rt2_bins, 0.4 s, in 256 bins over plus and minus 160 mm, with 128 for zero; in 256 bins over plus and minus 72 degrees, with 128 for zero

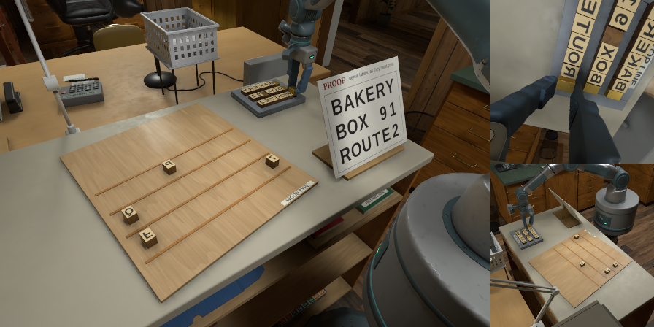R 670 -310 48, 2 0 -100, 98 -21 2, 27. Base. Camera 140 489 514, 51 -55 -66, -72 -70 3

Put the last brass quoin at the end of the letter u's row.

0 128 128 119 128 128 128 201 128 128 128
